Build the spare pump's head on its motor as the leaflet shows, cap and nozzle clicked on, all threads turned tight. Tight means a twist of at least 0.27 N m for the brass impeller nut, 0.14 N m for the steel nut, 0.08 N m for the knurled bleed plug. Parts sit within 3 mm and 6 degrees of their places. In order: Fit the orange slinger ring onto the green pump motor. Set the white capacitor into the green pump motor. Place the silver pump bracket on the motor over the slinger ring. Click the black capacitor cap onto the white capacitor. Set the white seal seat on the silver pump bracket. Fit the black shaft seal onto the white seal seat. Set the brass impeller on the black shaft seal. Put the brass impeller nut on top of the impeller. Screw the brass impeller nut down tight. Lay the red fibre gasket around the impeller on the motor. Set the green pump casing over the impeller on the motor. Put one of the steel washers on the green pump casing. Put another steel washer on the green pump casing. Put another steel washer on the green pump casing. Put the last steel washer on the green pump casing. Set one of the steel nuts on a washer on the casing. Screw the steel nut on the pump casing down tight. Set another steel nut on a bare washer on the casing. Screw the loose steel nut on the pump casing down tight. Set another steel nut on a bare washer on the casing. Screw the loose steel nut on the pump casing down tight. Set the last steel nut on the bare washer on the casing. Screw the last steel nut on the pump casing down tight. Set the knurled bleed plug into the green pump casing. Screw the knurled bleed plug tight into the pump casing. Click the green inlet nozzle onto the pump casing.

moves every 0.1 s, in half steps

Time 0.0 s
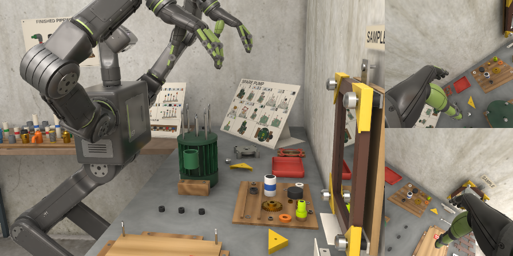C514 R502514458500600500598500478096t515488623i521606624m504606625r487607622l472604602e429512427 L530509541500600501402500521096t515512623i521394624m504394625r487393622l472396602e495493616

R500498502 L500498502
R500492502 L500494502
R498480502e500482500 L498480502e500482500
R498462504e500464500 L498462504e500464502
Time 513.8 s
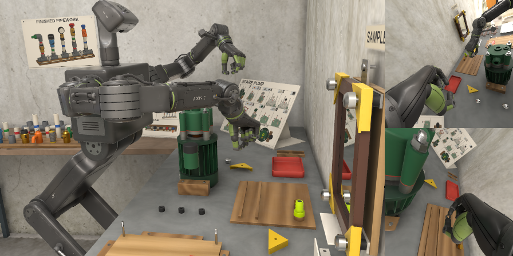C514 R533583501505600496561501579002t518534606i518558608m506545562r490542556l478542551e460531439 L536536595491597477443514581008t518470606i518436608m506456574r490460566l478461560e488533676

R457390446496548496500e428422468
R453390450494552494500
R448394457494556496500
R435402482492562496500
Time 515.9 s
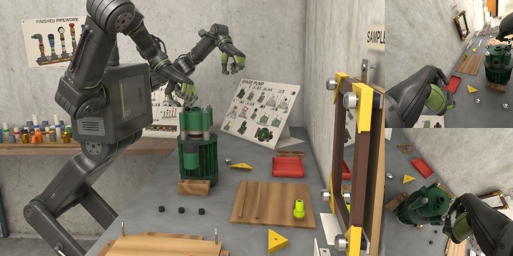C514 R490553521495597476598500481002t518534606i518558608m506545562r490542556l478542551e453480466 L536536595491597477443514581008t518470606i518436608m506456574r490460566l478461560e488533676

R502504498
R500504496
R500504498
hold
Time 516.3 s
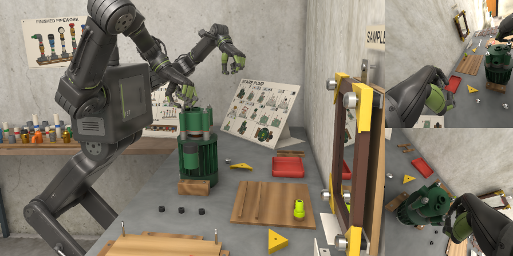C514 R490554521495597476598500481002t518534606i518558608m506545562r490542556l478542551e454481466 L536536595491597477443514581008t518470606i518436608m506456574r490460566l478461560e488533676

hold
R498498498
hold
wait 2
R498500496
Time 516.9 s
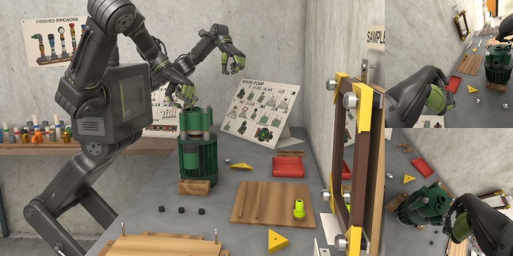C514 R490554521495597476598500481002t518534606i518558608m506545562r490542556l478542551e454481466 L536536595491597477443514581008t518470606i518436608m506456574r490460566l478461560e488533676

R498500494
Rt500505498i501494496r500501499
R498500496502500498500
R498500496506500498500
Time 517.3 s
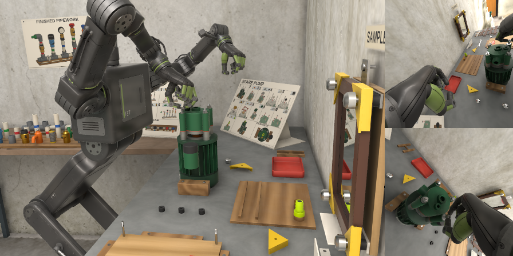C514 R490554521496597477598500481002t518534606i518557608m506545562r490543556l478542551e454481465 L536536595491597477443514581008t518470606i518436608m506456574r490460566l478461560e488533676

R498502494514500497500
R498502494522500497500
R500502494526500497500
R498502496524500497500
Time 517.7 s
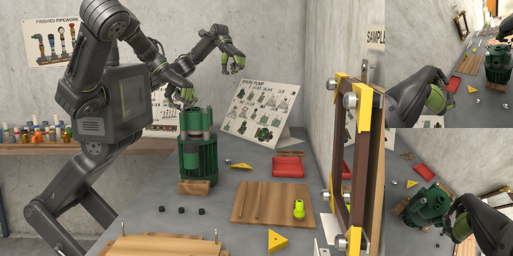C514 R490555520498600491598500481002t518534607i519557607m506545562r490543556l478542551e451486457 L536536595491597477443514581008t518470606i518436608m506456574r490460566l478461560e488533676

R498502498518500497500t500507497i501494498
R498502500512500497500
R498502500
hold
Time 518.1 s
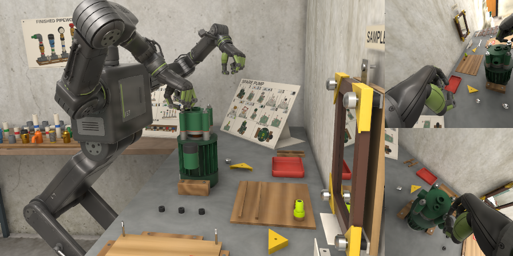C514 R490556521500600500598500480002t517534607i518557608m506545562r490543556l478542551e449489452 L536536595491597477443514581008t518470606i518436608m506456574r490460566l478461560e488533676

hold
Rt501503498i501497498
R498500500t501500500i500499500
R498502502t500498500i500502500
R496506502t500495501i499504500
R496506500
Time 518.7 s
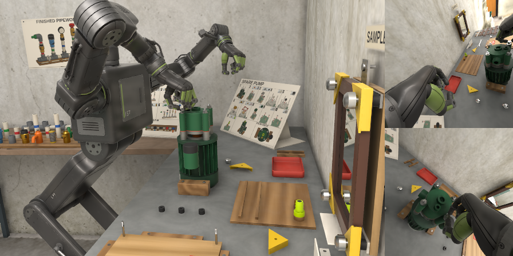C514 R490556521500600500598500481005t517532607i518559608m506545562r490543556l478542551e450489453 L536536595491597477443514581008t518470606i518436608m506456574r490460566l478461560e488533676

R496504498t500499500
Ri500502500m500500501r500500501l500500501
Rm500499505r500499504l500498503
Rt500505499i500495500m500499512r500497510l501497509
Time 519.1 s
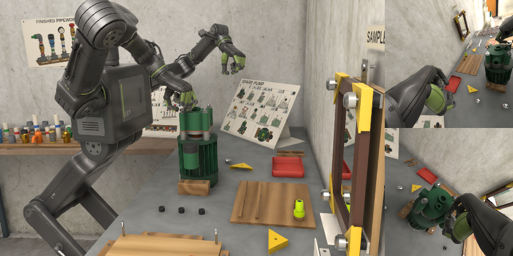C514 R490557521500600500598500481008t517531607i518562608m506545564r490542557l478542552e450489453 L536536595491597477443514581008t518470606i518436608m506456574r490460566l478461560e488533676

Rt500505500i500495500r500498509
Rm500500507
Rt501500500i500499499
Rt501501498i501497498m500500499l500500499
Rt501504497i501494497m500500497r500500497l500500497
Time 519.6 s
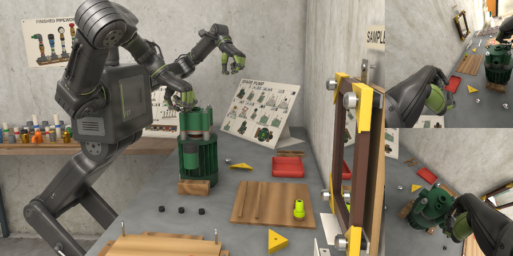C514 R490557521500600500598500481002t518534606i518559608m506544573r490540566l479539559e450489453 L536536595491597477443514581008t518470606i518436608m506456574r490460566l478461560e488533676

Rt501506496i502492496l501500497
R498498500m500500497r500500497
R498498500t500506497i501492496m500500497r500500497l501501497
Rm500500497
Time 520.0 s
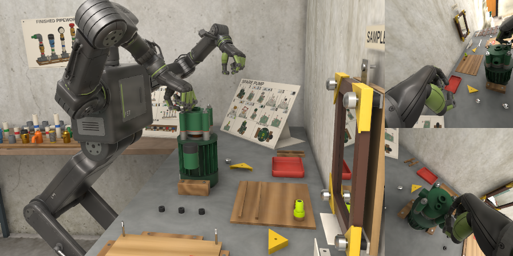C514 R490557521500600500598500480002t518535605i519559608m506544570r490540562l479539556e450489453 L536536595491597477443514581008t518470606i518436608m506456574r490460566l478461560e488533676

Rm500500497r500500497
R498498500500508500500m500500497r500501497l500500498
R496498500500548502500e517460557
R496498500500594502500t501507497i502491496m500500497r500501497l500500498
